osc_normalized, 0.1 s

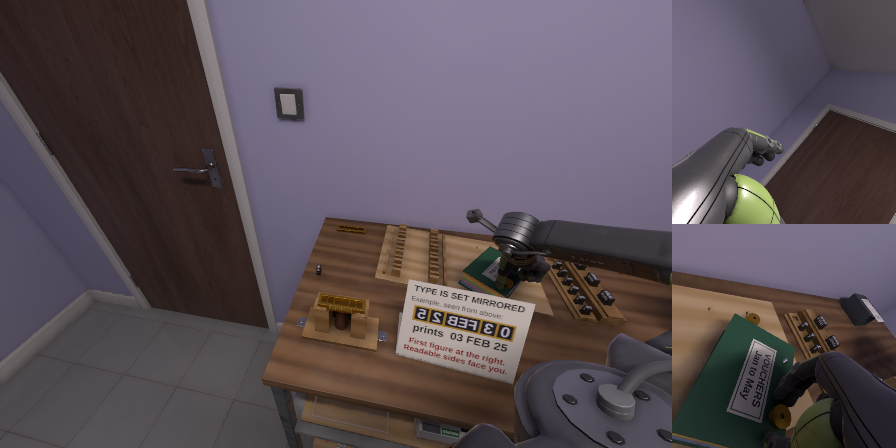R 246 -649 71, -1 0 -100, -9 -100 0, 34, tips 15 23 124, 23 72 125, 7 72 125, -10 40 66, -22 39 59. L 340 378 493, 75 -65 13, -57 -73 -38, 96, tips 15 12 123, 21 -106 124, 4 -106 125, -13 -107 122, -28 -104 102. Base. Head -33 36. Camera 93 -48 574, 68 -44 -59, -54 -84 0

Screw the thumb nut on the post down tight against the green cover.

[-0.004, 0.002, 0.000, -0.001, -0.002, -0.007, 0.48, 0.001, 0.006, -0.001, 0.000, -0.006, -0.002, 0.000, 0.000, 0.000, 0.000, 0.000, 0.000, 0.000, 0.000, 0.000, 0.000, 0.000, 0.000, 0.000, 0.000, 0.000, -1.00, 0.000, 0.000, 0.000, 0.000, 0.000, 0.000, 0.000, 0.000, 0.000, 0.000, 0.000, 0.000, 0.000, 0.000, 0.000, 0.000, 0.000, 0.000, 0.000, 0.000]
